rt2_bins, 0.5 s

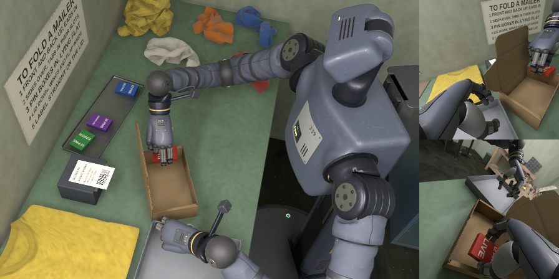R 459 -149 99, 0 0 -100, 7 100 0, 45, tips 15 16 125, 24 76 125, 7 76 125, -10 43 56, -22 42 51. L 459 111 120, -5 -48 -88, -92 37 -14, 35, tips 15 -22 124, 24 -72 125, 7 -72 126, -10 -40 66, -21 -40 59. Base. Camera 547 645 1246, -16 -58 -80, -98 17 7

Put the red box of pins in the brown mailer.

0 130 144 79 129 127 157 175 128 128 128 128 128 128 128 128 128 128 128 128 128 128 128 128 128 128 128 128 128 160 128 128 128 128 128 128 128 128 128 128 128 128 128 128 128 128 128 128
